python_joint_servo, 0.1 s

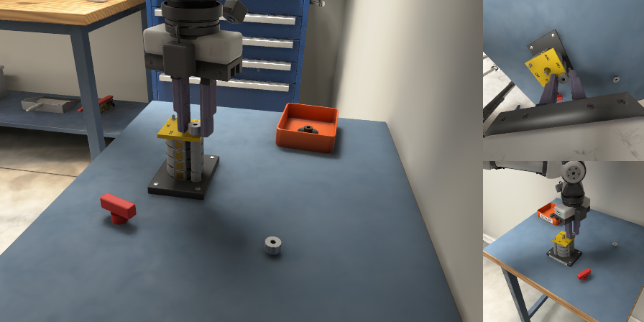R joints -13 106 100 93 75 80 -132, 696 -297 99, 0 0 -100, 81 -59 0, 23. Torso joints 610. Camera 627 -784 322, 23 84 -49, 97 -25 3
arm.servo_j([-0.221, 1.844, 1.746, 1.630, 1.308, 1.389, -2.300])
arm.gripper.move(0.023)
torso.move(0.610)

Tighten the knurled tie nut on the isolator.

arm.servo_j([-0.218, 1.862, 1.765, 1.629, 1.288, 1.371, -2.552])
arm.gripper.move(0.000)
